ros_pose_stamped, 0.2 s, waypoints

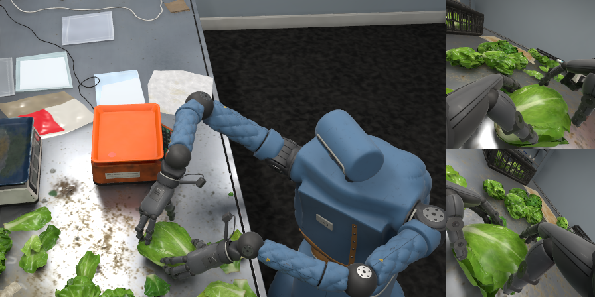R 658 -369 83, 0 0 -100, 100 -4 0, 96, tips 17 -9 123, 29 104 124, 6 103 124, -13 40 66. L 670 -276 52, -17 -81 -56, -99 15 7, 94, tips 17 7 124, 29 -101 125, 6 -105 125, -17 -98 121. Camera 1542 451 1382, -63 -44 -64, -60 80 4
right_pose: {position: {x: 0.6582, y: -0.3694, z: 0.0834}, orientation: {x: -0.720, y: -0.694, z: 0.001, w: 0.001}}
right_gripper: {position: 0.0958}
right_thumb: {thumb_x: 0.0165, thumb_y: -0.0090, thumb_z: 0.1227}
right_index: {index_x: 0.0288, index_y: 0.1036, index_z: 0.1239}
right_middle: {middle_x: 0.0056, middle_y: 0.1030, middle_z: 0.1241}
right_ring: {ring_x: -0.0131, ring_y: 0.0404, ring_z: 0.0664}
left_pose: {position: {x: 0.6700, y: -0.2765, z: 0.0515}, orientation: {x: 0.588, y: -0.658, z: 0.281, w: 0.377}}
left_gripper: {position: 0.0936}
left_thumb: {thumb_x: 0.0174, thumb_y: 0.0068, thumb_z: 0.1235}
left_index: {index_x: 0.0286, index_y: -0.1013, index_z: 0.1246}
left_middle: {middle_x: 0.0056, middle_y: -0.1053, middle_z: 0.1249}
left_ring: {ring_x: -0.0172, ring_y: -0.0979, ring_z: 0.1212}

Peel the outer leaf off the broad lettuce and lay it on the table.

right_pose: {position: {x: 0.6581, y: -0.3693, z: 0.0825}, orientation: {x: -0.719, y: -0.695, z: 0.002, w: 0.002}}
right_gripper: {position: 0.0954}
right_thumb: {thumb_x: 0.0167, thumb_y: -0.0091, thumb_z: 0.1227}
right_index: {index_x: 0.0289, index_y: 0.1030, index_z: 0.1241}
right_middle: {middle_x: 0.0056, middle_y: 0.1037, middle_z: 0.1242}
right_ring: {ring_x: -0.0133, ring_y: 0.0403, ring_z: 0.0661}
left_pose: {position: {x: 0.6707, y: -0.2764, z: 0.0498}, orientation: {x: 0.588, y: -0.658, z: 0.281, w: 0.377}}
left_gripper: {position: 0.0783}
left_thumb: {thumb_x: 0.0163, thumb_y: -0.0004, thumb_z: 0.1244}
left_index: {index_x: 0.0286, index_y: -0.0974, index_z: 0.1257}
left_middle: {middle_x: 0.0056, middle_y: -0.1027, middle_z: 0.1248}
left_ring: {ring_x: -0.0176, ring_y: -0.0976, ring_z: 0.1212}
